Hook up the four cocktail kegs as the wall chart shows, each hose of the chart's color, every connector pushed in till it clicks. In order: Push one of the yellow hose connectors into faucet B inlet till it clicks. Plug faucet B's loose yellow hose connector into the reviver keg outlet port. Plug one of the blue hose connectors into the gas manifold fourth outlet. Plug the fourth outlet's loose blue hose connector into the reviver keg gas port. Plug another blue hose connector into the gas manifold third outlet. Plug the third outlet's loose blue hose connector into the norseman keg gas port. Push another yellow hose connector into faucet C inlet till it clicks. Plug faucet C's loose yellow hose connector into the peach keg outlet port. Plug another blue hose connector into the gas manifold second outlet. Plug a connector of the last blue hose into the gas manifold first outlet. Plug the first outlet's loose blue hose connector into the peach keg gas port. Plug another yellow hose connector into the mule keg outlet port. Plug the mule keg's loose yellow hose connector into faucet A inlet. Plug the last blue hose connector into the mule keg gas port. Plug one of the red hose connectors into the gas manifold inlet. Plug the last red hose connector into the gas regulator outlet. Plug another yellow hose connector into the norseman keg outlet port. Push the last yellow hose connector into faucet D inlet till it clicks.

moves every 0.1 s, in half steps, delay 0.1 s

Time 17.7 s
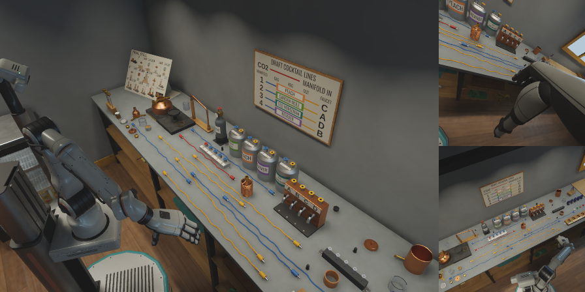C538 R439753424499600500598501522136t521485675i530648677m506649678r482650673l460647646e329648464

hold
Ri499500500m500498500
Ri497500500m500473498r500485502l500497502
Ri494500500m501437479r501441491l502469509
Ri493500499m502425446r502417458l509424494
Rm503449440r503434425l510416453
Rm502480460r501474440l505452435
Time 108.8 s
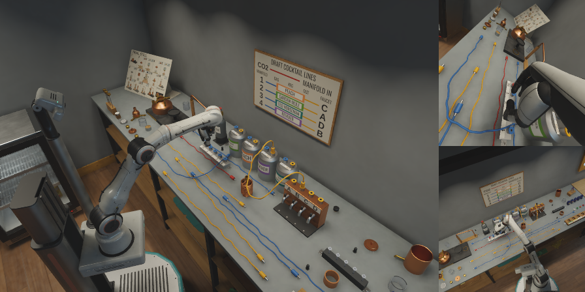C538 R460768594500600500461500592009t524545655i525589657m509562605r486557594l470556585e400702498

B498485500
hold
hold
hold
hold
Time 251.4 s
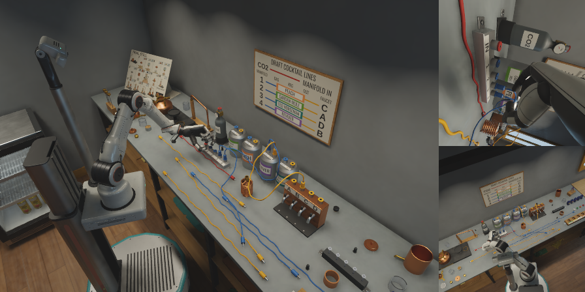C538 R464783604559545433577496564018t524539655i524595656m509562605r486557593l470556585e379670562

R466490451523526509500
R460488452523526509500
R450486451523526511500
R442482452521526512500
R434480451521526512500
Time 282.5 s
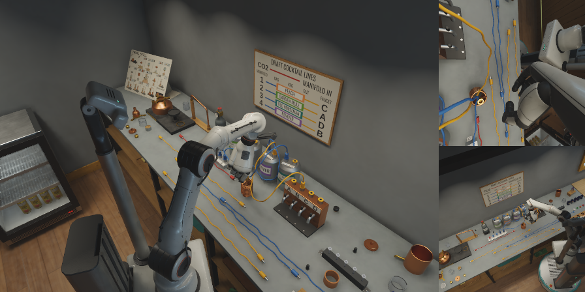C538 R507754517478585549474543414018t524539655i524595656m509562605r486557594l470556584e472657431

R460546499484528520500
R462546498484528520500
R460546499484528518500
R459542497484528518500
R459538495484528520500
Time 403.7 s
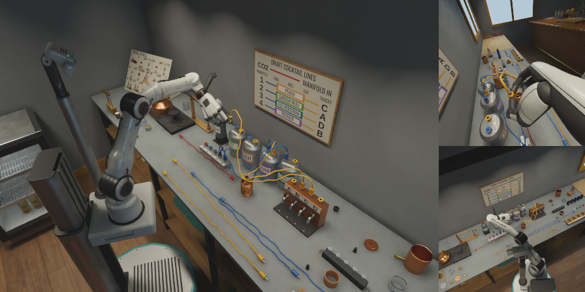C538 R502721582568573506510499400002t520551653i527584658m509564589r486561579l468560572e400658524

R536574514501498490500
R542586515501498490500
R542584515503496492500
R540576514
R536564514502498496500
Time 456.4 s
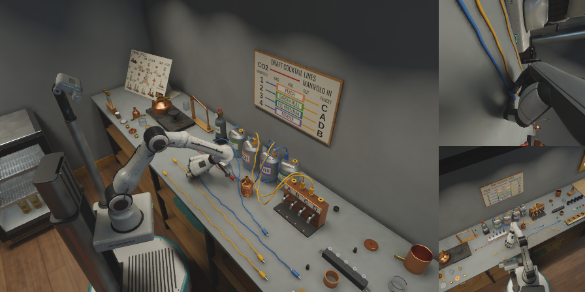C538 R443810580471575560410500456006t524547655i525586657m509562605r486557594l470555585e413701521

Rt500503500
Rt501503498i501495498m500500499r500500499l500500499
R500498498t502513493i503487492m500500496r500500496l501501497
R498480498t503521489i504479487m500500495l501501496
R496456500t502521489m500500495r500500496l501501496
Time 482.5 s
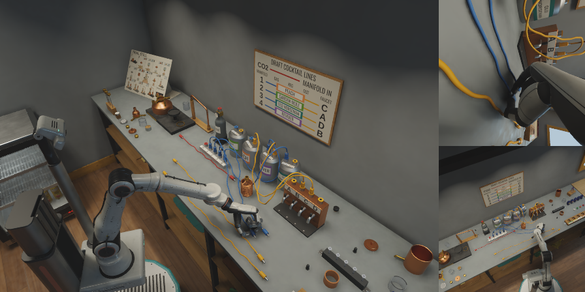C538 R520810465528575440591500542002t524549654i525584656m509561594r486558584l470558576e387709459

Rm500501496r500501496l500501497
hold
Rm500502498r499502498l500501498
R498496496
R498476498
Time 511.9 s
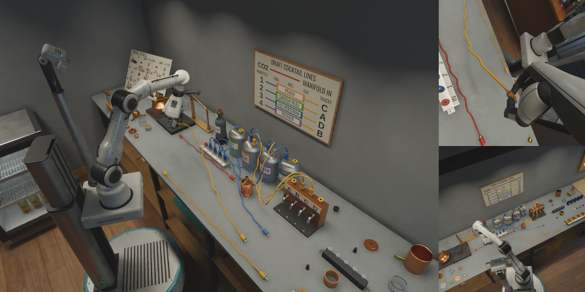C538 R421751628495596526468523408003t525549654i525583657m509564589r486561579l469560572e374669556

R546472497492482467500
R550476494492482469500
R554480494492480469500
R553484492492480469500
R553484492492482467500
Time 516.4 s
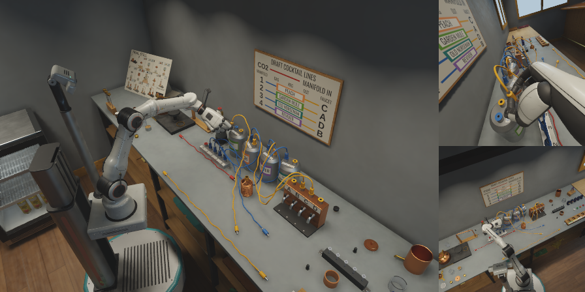C538 R502752617569567528538500407004t524549654i525583657m509565588r486562579l469560572e378692549

Re500514498
hold
R498498496
hold
hold
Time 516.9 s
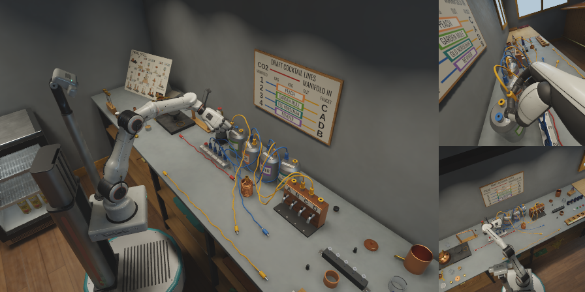C538 R502752617569567528538500407004t524549654i525583657m509565588r486562579l469560572e378693549

hold
R498498498503506492500
R496498498506512481500
R496500500507514477500t501511495i502489494m500499501r499499500
R498500500508512479500t501510496i502490495
R498498498505508487500
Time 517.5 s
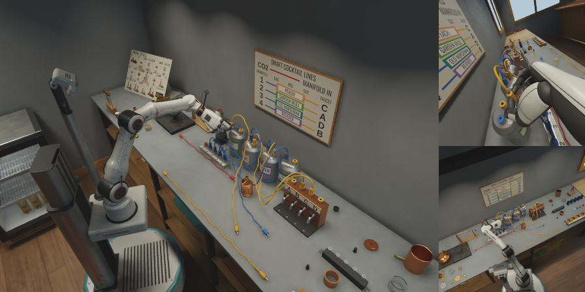C538 R502752617579556525530500405003t524549654i525583656m509564589r486561579l468560572e378695552

hold
hold
hold
hold
R525504505500500496500
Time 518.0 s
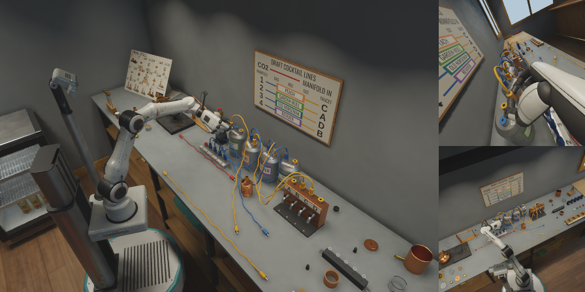C538 R502751617581553524528500404003t524549654i526583657m509564589r485561579l468560572e378695552

R550510513501500492500
R556516514501500492500t502512495i502489494
R546512511501500492500t502514494i503487493
R531512509t502516492i503484491
R521512504t502519491i503482490
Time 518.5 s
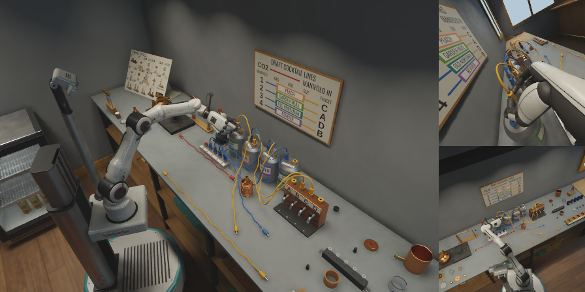C538 R514755620584549523527499404003t525549654i526583657m509564589r485561579l468560572e386703559

R510506499500498498500t503521489i504480488
R502500498t502517492i503483491m500501499r500501499
R498498498t502513494i503487493m500501497r500501498l500501499
Rt501510495i502490495m500501498r500501499l500500499
Rm500499500l501500500
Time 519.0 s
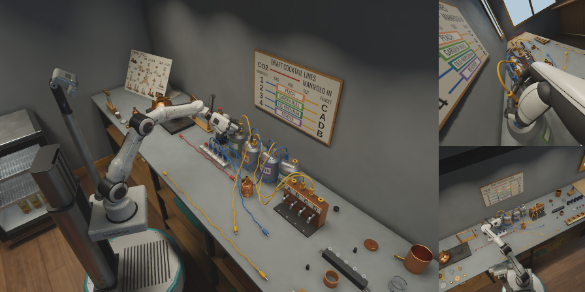C538 R516756621584548524528499404003t525549654i526583656m509565587r485562578l468560571e386704559

Rr500500501
R498500498
R498504498498500500500
R498506498
R500504498
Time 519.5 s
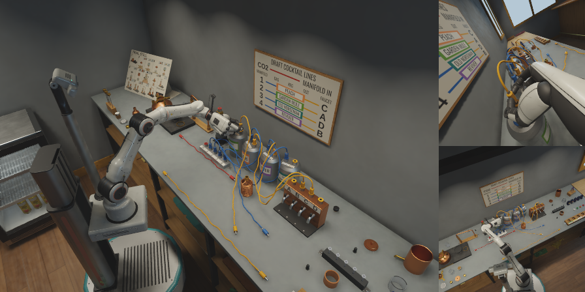C538 R516757621584548524528498404003t525549654i526583656m509564588r486562579l468560571e387705559

R500504498
R498504496
hold
R498500498m500500501l501499501
hold
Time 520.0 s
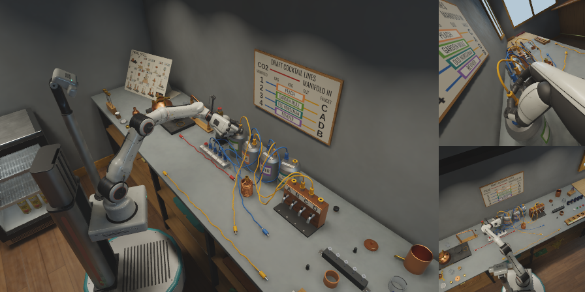C538 R516759621584548524528498404003t525549654i526583656m509564588r486562579l468560571e387705560

Rt501511495i502489494
R500500498t502515493i503486492
R500506498t502518492i503483491
R500514498t503520490i504481489
R498518498t503522489i505479488
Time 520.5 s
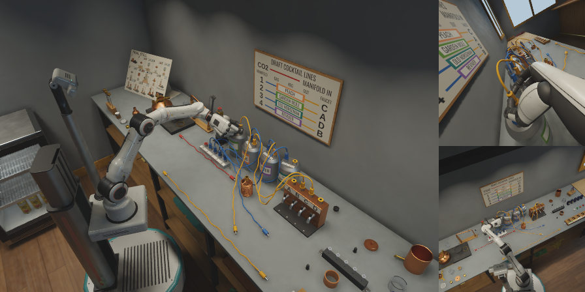C538 R516760621584548524528498404003t526549654i527582656m509564589r486562579l469559572e387705560

R500516498t502523488i503478487
hold
R498506500
hold
hold
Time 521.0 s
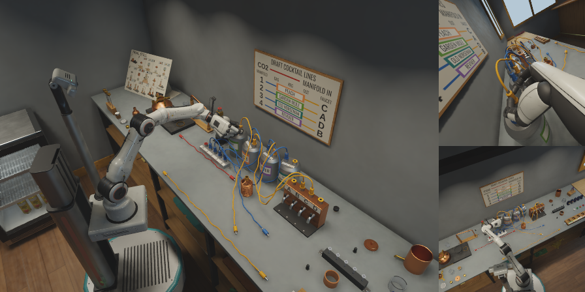C538 R516761621584548524528498404003t526549654i525583656m509564589r486562579l469559572e387706560

R498502498t501513494i503487493
R498498498t500501500i500498500
R498496498496500500500t500499500i500501500
R500496498494500499500t500498500i499502500
R502494500t500498500i500502500
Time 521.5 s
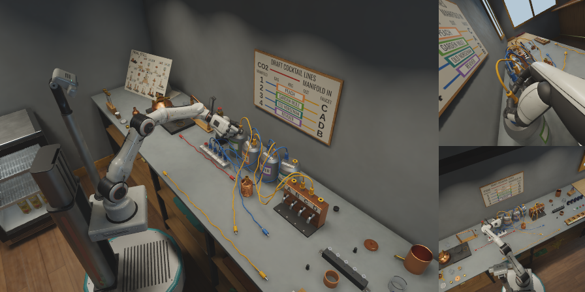C538 R516761621584549522528495404005t526548654i525585657m509564589r486562579l469559572e387706560

R502490500t500497500i500502500
R504490498t500497500i500503500
R504492498t500498500
Ri500502500m500499503r500499502l500499502
R500496498t499500500m500499508r500498506l501498505
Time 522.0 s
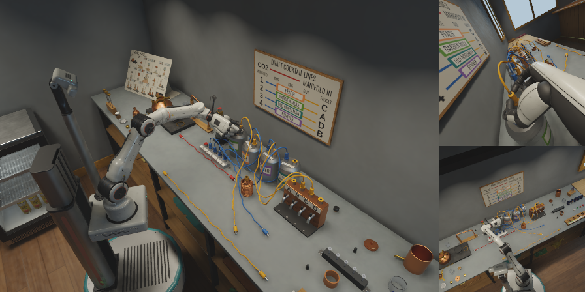C538 R517759621584549522528495404010t526544654i525588657m509563589r486561580l469559573e388706560

Rm500499508r500495507l501498504
Rt499500500m500500509r500498508l501498507
Rt499503500i500497499m499499510r500499509l501498508
Rt499505500i500495499
Ri500495500
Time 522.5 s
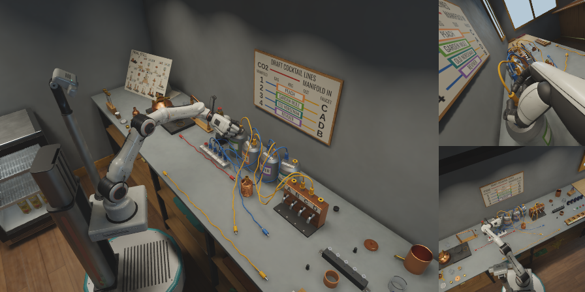C538 R517759621585549522528495404006t524547654i525587656m509561605r486557593l470555584e388706560

Rt500503500i500495500m500501501
Rt501503498i501495497m500501499r500500499
R500498498t502516492i503484491m500500497r500500496l500501497
Rt504527485i506474483m500500495l501501496
Rt504529483i506472482m500500495r500500496l501501496
Rt504530483i506472482m500500495r500500496l501501496
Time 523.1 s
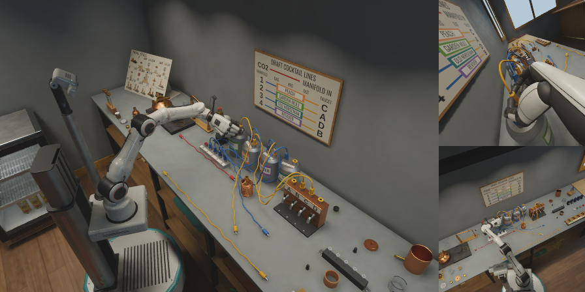C538 R518759621584549522528495404001t525550653i526583655m509561601r486557590l470556581e388706561

Rt504530484m500500496r500501496
Rm500500496r500501496l501501497
R500496496m500500496r500501496l500501497
Rm500500496r500501496l500501497
Rm500501496r500501496l500501497
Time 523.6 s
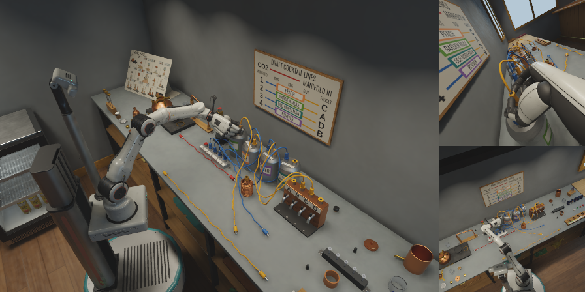C538 R518759621585549522528495404000t525550653i526583655m509562594r486558584l470558575e388707561

R500498498
R498506498m500502498r499502498l500501498
R496516500
R496526502
R498536502
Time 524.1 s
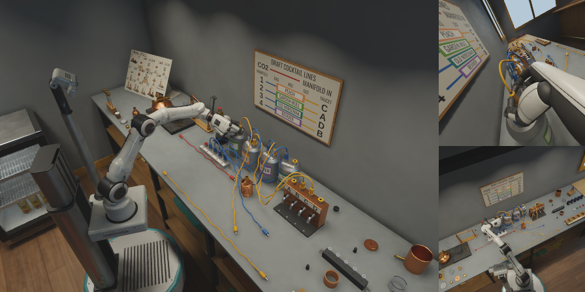C538 R517760621585548522528495404001t525551653i526583655m509564590r486561580l469559572e388707561

R496542504
R497548506
R497544506
hold
hold
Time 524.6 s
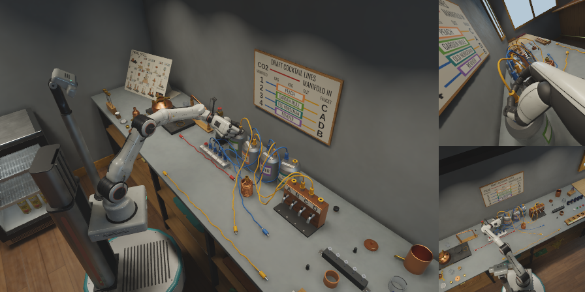C538 R517762622585548523528495404001t527552651i526584655m509564590r486561580l469559572e389708562

R498534500
R502518496
R503500494
R503498492
hold
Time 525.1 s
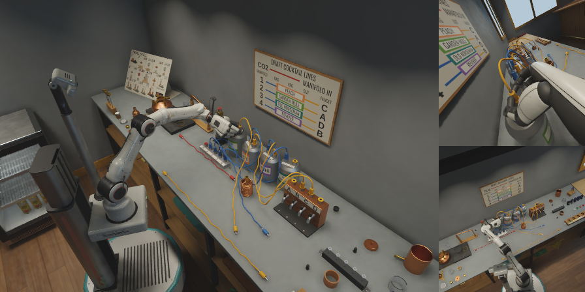C538 R516762622584549522528495404001t526552652i526583655m509564590r486561580l469559572e388707561

hold
hold
hold
R500500496t501516493i503483491
R496500500t500501499i500498499
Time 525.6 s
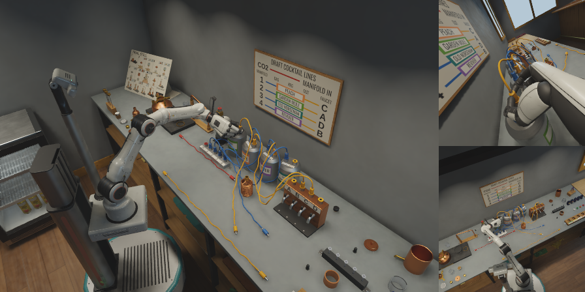C538 R517761622585549522528495404001t526552652i526584655m509564590r486561580l469559572e388707561

R498500500t500499500i501500500
Rt501500500i500501500
R497498492t501500499i500503500
R489496489t500500499i499504500
R476492487t499495501i499509500m500499505r500498503l500499502
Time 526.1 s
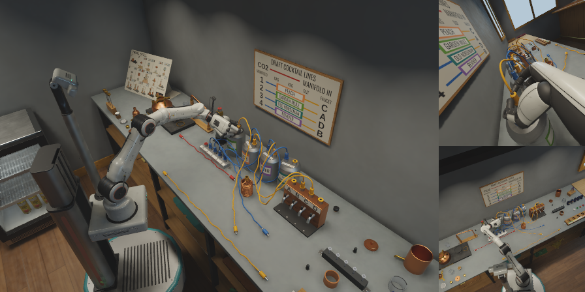C538 R516761623585549522528495404009t527545653i526585655m509564590r486561580l469559572e387707561

R462490484t498494502i499508501m500499508r500499505l501497508
R443486474t497495501i499505501m500500508r500499504l500499506
R432486469t498497500m500500508r500498509l500499503
R453490477t499500499m500499507l501498504
Rt500501500m500499505r500499507l502498504
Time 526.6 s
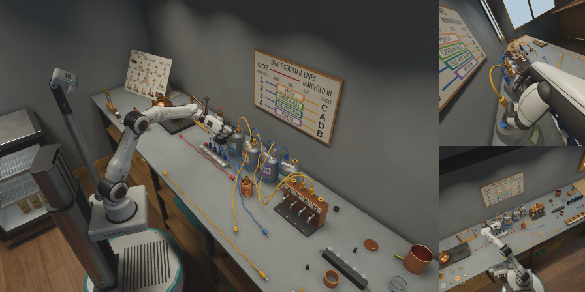C538 R503758617585548523528495404020t524537655i524594656m509563601r486557589l469557579e379697555

Rl501499504
Rm500500501
R496494496m500500501l500500502
R485482488496498502500
R473472479492494505500
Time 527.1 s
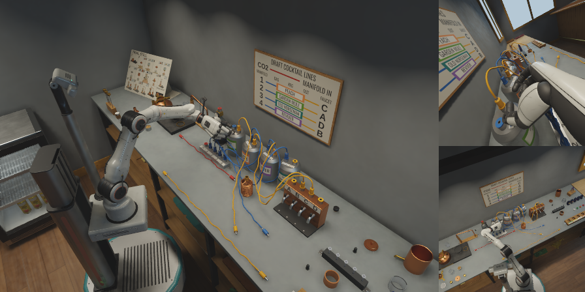C538 R502758616584549522528495404018t524538655i524594656m509562605r486557594l470555584e378696554

R469476473485488510500
R468490469479484514500
R470500467477482515500
R470506467476480515500
R470510467474480517500
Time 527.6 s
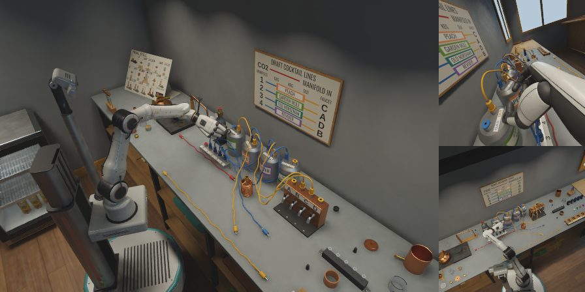C538 R494756609575561524542483411018t524538655i524594656m509562605r486557594l470555585e370688543

R472512467474480517500
R472514469474480517500
R470516469474480517500
R468514469476480517500
R466514468474480517500
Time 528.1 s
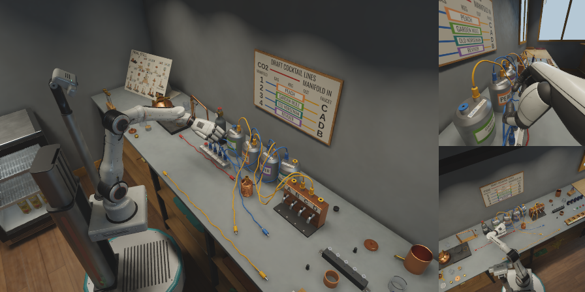C538 R485761601560577520562470427018t524538655i524594656m509562605r486557594l470555585e364683533

R466512468474480517500
R464512468474480517500
R460510466474480517500
R458508464476480517500
R456508463474478517500
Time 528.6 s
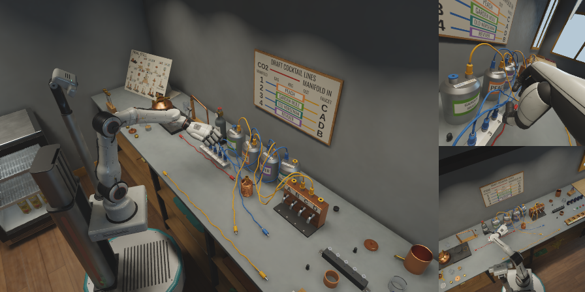C538 R474765592544589509580466450018t524538655i524594656m509562605r486557594l470555585e357680523

R456508465474480517500
R454508463474480517500
R454508463476478517500
R453508461476478517500
R456508463474480517500
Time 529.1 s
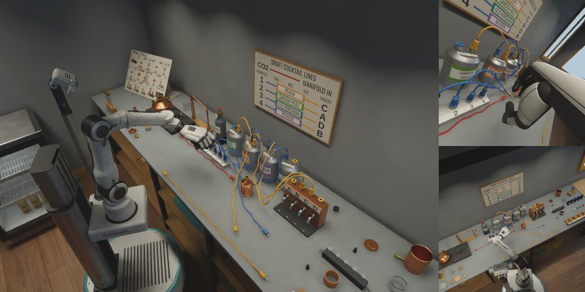C538 R461768581530595494592469476018t524538655i524594656m509562605r486557594l470555585e348678513

R458510463474480517500
R455514461474478519500
R455514461476478519500
R455514461476480517500
R457514461476480517500
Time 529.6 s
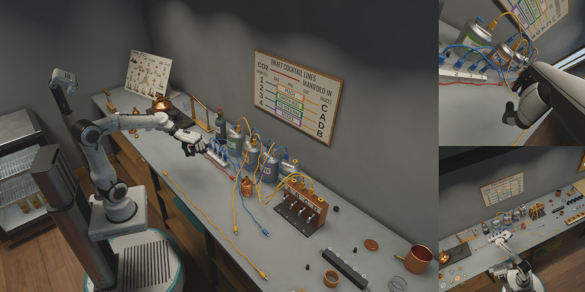C538 R449771570519595476598481502018t524538655i524594656m509562605r486557594l470555585e342678505

R457516461474480517500
R460514464478482517500
R464512470483486514500
R471510473485490510500
R477506478489492507500
